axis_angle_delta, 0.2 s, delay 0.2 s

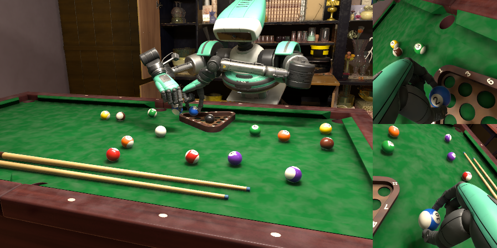R 689 -63 102, -18 10 -98, 45 89 1, 23, tips 15 20 125, 15 71 125, 6 45 63, -10 43 56, -22 41 51. L 538 -78 63, 1 0 -100, -2 100 0, 23, tips 15 -19 124, 15 -70 125, 6 -45 63, -10 -43 56, -22 -41 51. Base. Camera 1673 615 396, -80 -52 -29, -54 84 -2

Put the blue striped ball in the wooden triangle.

right position: 0.0 0.0 0.1; gripper: 0.8; thumb: 0.1 1.4 -0.2; index: 0.2 -1.4 -0.3; middle: 0.0 0.0 0.0; ring: 0.0 -0.1 0.0; little: 0.0 0.0 0.0
left position: -0.1 0.0 -2.6; rotation: 0.14 0.99 -0.03 0.5; gripper: 0.8; thumb: 0.1 -1.5 -0.3; index: 0.3 1.5 -0.3; middle: 0.0 0.0 0.0; ring: 0.0 0.0 0.0; little: 0.1 0.0 0.0
base: 0.0 0.0 0.0
